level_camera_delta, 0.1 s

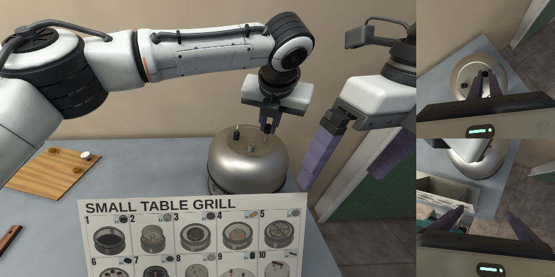R 230 239 192, 0 100 0, 99 0 16, 128. L 166 283 395, 21 88 42, 90 0 -44, 16. Base. Camera 551, 0 63 77, 100 0 0

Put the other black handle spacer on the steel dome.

R500500500 L500521500500500500494 B500500500
